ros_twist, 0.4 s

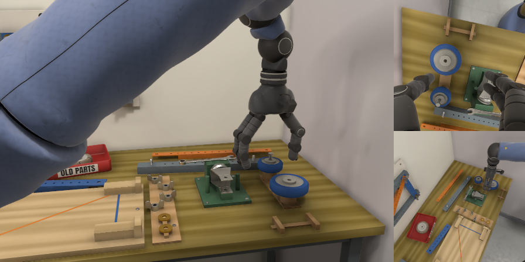R 385 -812 119, 0 1 -100, 2 100 1, 110, tips 0 -67 177, 15 66 178, -15 66 178. Base. Camera -316 -415 434, 91 -28 -30, -30 -96 -2

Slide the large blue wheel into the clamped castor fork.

twist: {linear: {x: -0.065, y: -0.082, z: -0.026}, angular: {x: 0.00, y: 0.01, z: 0.05}}
gripper: {position: 0.110}
thumb: {thumb_x: 0.000, thumb_y: 0.000, thumb_z: 0.000}
index: {index_x: 0.000, index_y: 0.000, index_z: 0.000}
middle: {middle_x: 0.000, middle_y: 0.000, middle_z: 0.000}
cmd_vel: {linear: {x: 0.000, y: 0.000}, angular: {z: 0.000}}
